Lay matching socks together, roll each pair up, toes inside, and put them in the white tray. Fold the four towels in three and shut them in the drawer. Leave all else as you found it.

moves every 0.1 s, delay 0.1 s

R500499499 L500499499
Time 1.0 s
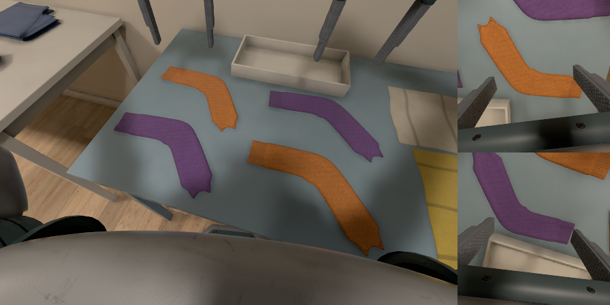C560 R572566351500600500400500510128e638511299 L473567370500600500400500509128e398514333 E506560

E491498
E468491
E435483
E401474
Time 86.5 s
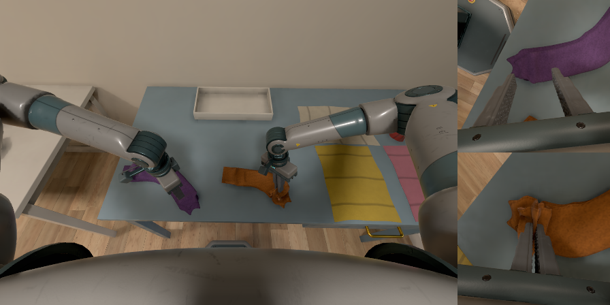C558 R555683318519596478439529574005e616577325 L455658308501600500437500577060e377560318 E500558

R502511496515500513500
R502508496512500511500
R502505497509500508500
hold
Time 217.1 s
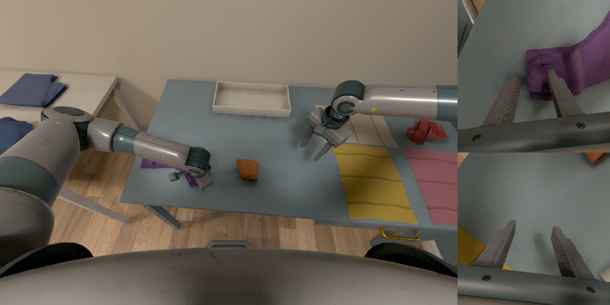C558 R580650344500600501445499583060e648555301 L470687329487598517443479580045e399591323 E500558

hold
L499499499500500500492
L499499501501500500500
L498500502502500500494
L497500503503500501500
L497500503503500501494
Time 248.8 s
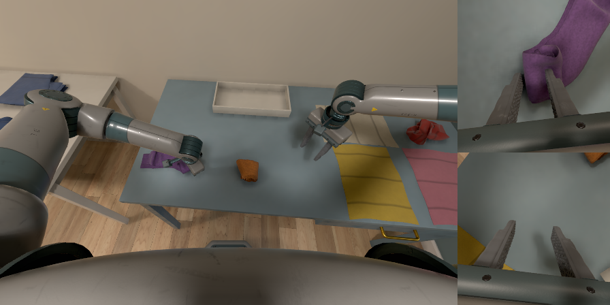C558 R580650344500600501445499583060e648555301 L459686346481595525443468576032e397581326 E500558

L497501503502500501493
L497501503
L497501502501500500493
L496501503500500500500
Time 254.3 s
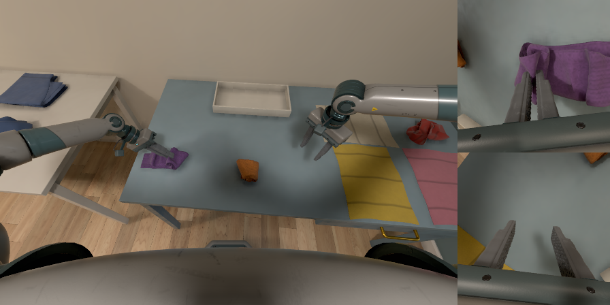C558 R581650344500600501445499583060e649555301 L438681356562578498422562503009e361584293 E500558

hold
L500500499
hold
hold
hold
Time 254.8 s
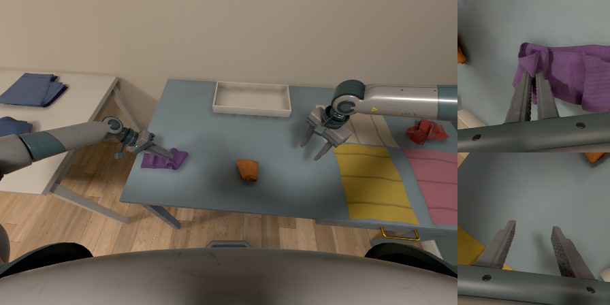C558 R581650344500600501445499583060e649555301 L437682356564577500423564501009e360586291 E500558

hold
L501499499
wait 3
L500499499500500502506
L499499500500500505510
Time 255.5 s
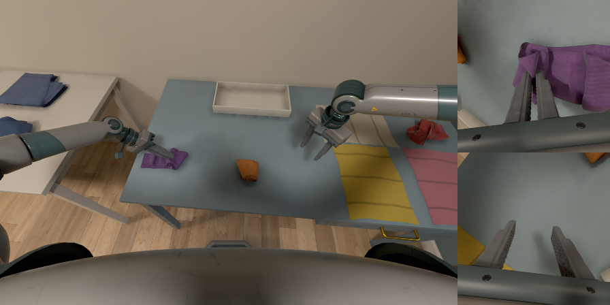C558 R581650344500600501445499583060e649555301 L437682356564577500423564501009e360586291 E500558

L498499499500500510504
L498499499500500514504e504482516
L497499499500500517500
L497499499500500517508
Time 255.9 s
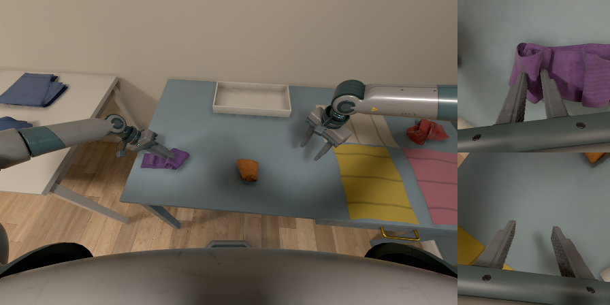C558 R581650344500600501445499583060e649555301 L437682356555584499416555501023e360583293 E500558

L496500500500500518500
L495500500500500517509
L494501500500500518500
L493502499500500518508
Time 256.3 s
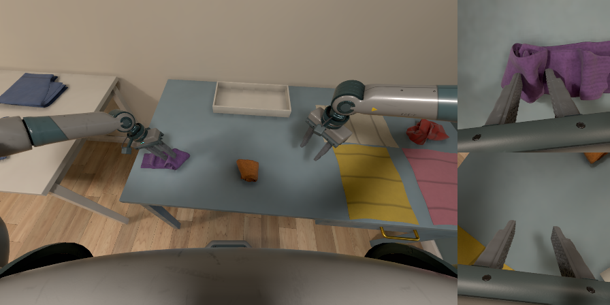C558 R581650344500600501445499583060e649555301 L435682356537593499407537501040e362577299 E500558

L494503499501500518500
L493503499501500517507e517491522
L493501499501500517500e518492522
L493497499500500516500e518493521
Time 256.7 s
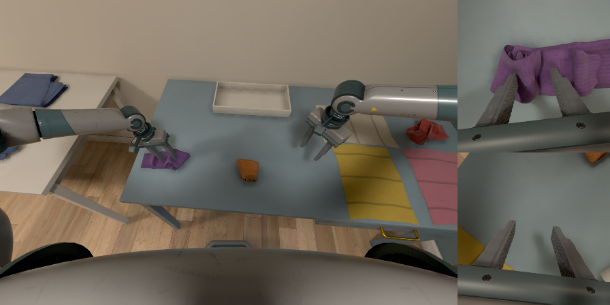C558 R581650344500600501445499583060e649555301 L433683356518598500402518501055e366574305 E500558

L494491500500500514500
L496485500500500511503
L501483499500500511500
L505485499500500511500
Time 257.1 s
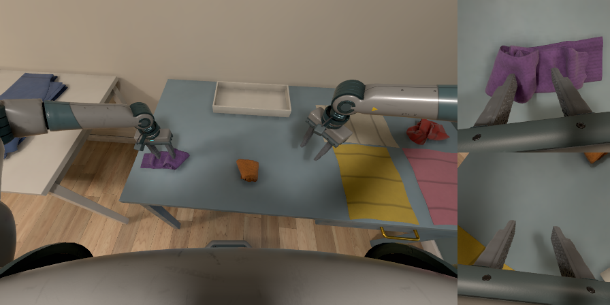C558 R581650344500600501445499583060e649555300 L431680356501600500400501501058e371570312 E500558

L510487499500500511500
L514490499500500510503
L516491499500500508500
L516492498500500507500
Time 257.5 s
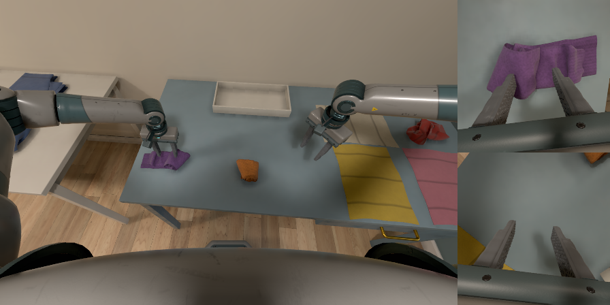C558 R581650344500600501445499583060e649555300 L435676356490600500400490501061e376569316 E500558

L514494498500500506500
L511495498
L507497499500500503500
L503498499
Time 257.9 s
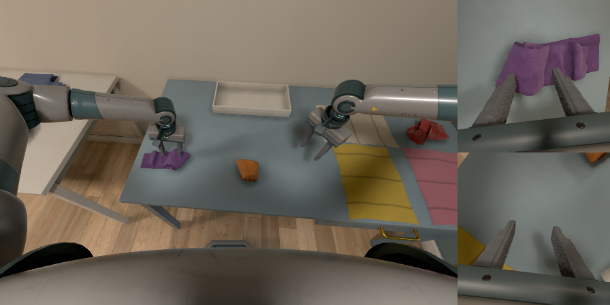C558 R580650344500600501445499583060e648555300 L439675356484599500401484501061e382569321 E500558

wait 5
L499500499
hold
hold
L502500499500501500503
